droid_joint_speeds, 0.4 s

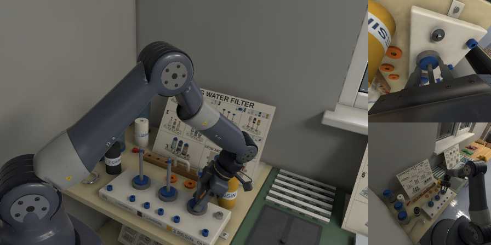R joints 34 56 74 12 76 20, 442 -201 59, -24 41 -88, -86 -50 0, 45. Torso joints 465. Base. Camera -217 -490 686, 79 42 -45, 50 -87 6

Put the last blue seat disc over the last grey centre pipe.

[0.00, 0.00, 0.00, 0.00, 0.00, 0.00, 0.48, 0.000, 0.000, 0.000, 0.000]
